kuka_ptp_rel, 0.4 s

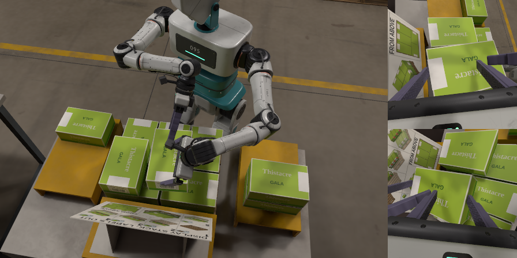R joints 95 -6 -75 92 -119 103 149, 469 117 1104, 56 6 -83, -69 -51 -51, 81. L joints 88 37 -63 61 -75 96 -33, 588 193 1102, 3 -54 -84, -88 -42 23, 128. Torso joints 389. Base. Camera 957 551 2068, -47 -32 -82, -58 82 1

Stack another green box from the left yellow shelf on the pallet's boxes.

R: PTP_REL {A1 0.01, A2 -0.01, A3 0.05, A4 -0.03, A5 0.04, A6 0.00, A7 0.00}
R: GRIP(76.8)
L: PTP_REL {A1 -0.03, A2 0.00, A3 -0.03, A4 -0.19, A5 -0.04, A6 0.06, A7 -0.20}
L: GRIP(126.4)
SET_base({forward -0.1, left 0.0, turn_left -1.40})
